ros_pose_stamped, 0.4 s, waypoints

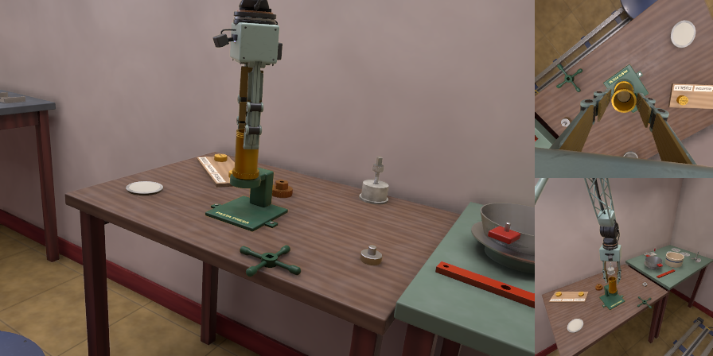R 423 -611 962, 0 0 -100, 73 68 0, 64. Camera -471 -1132 1198, 84 44 -31, 48 -87 7
pose: {position: {x: 0.4230, y: -0.6110, z: 0.9620}, orientation: {x: -0.401, y: -0.916, z: 0.001, w: 0.001}}
gripper: {position: 0.0643}

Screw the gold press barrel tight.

pose: {position: {x: 0.4230, y: -0.6107, z: 0.9621}, orientation: {x: -0.319, y: -0.948, z: 0.001, w: 0.001}}
gripper: {position: 0.0642}
